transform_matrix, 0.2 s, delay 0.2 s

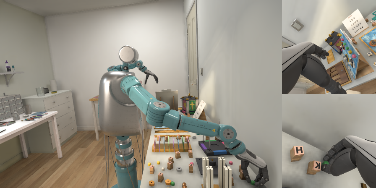R 460 -692 17, -2 1 -100, 78 -62 -2, 9, tips 15 34 125, 22 59 126, 4 59 125. L 360 400 333, 0 0 -100, -99 17 0, 96, tips 15 12 123, 21 -106 124, 4 -106 125. Base. Camera -67 -1191 507, 19 97 -17, 98 -21 -8
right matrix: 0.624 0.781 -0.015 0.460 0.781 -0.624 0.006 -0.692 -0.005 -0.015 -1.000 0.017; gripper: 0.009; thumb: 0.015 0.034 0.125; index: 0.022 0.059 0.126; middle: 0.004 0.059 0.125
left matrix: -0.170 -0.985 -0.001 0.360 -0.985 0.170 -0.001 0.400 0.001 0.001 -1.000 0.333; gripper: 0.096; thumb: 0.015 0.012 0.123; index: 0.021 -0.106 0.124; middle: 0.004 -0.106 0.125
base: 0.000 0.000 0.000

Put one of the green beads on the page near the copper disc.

right matrix: 0.624 0.781 -0.015 0.460 0.781 -0.624 0.006 -0.692 -0.005 -0.015 -1.000 0.040; gripper: 0.000; thumb: 0.015 0.038 0.124; index: 0.021 0.056 0.125; middle: 0.004 0.057 0.125
left matrix: -0.170 -0.985 -0.001 0.360 -0.985 0.170 -0.001 0.400 0.001 0.001 -1.000 0.334
